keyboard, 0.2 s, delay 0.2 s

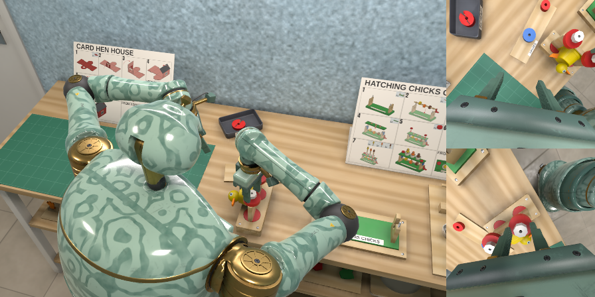R 31 991 769, 0 100 1, -62 1 -78, 38. L -110 943 945, 31 95 6, 21 0 -98, 68. Base. Camera 1913, -4 72 69, 100 5 0

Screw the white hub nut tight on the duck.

R> x38
